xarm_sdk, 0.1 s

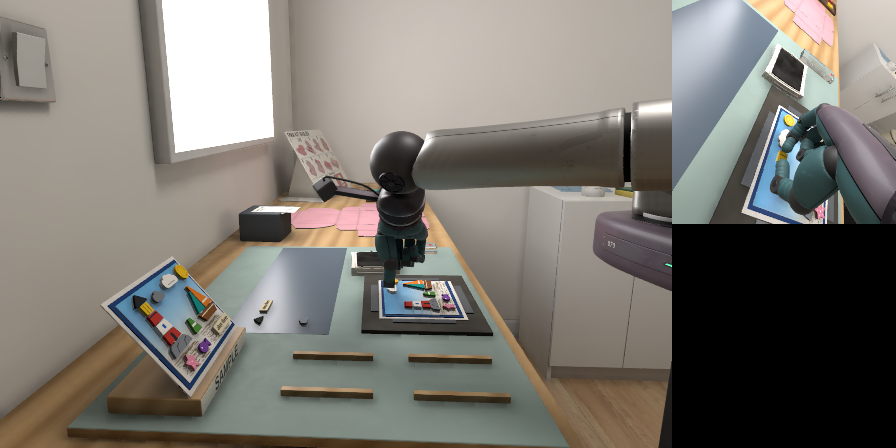R 505 -76 868, 0 -3 -100, -32 -95 3, 2, tips 17 34 106, 18 59 108, 7 44 68, -10 41 60, -21 40 55. Base. Camera 703 597 1123, -16 -96 -22, -99 17 -2
arm.set_servo_cartesian([504.6, -76.2, 867.8, 178.4, -0.5, -18.5])
arm.set_gripper_position(20)
arm.move_thumb(17.4, 33.8, 106.0)
arm.move_index(18.2, 58.6, 108.3)
arm.move_middle(6.7, 43.5, 67.6)
arm.move_ring(-9.8, 40.8, 60.4)
arm.move_little(-21.4, 40.4, 54.8)
base.move(0.0, 0.0, 0.0)

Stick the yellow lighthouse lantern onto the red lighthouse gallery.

arm.set_servo_cartesian([494.8, -47.3, 853.7, 178.5, -0.1, -18.6])
arm.set_gripper_position(0)
arm.move_thumb(17.6, 36.1, 104.7)
arm.move_index(18.9, 55.4, 106.6)
arm.move_middle(6.7, 43.5, 67.5)
arm.move_ring(-9.8, 41.0, 60.1)
arm.move_little(-21.0, 40.2, 55.1)
base.move(0.0, 0.1, 0.0)
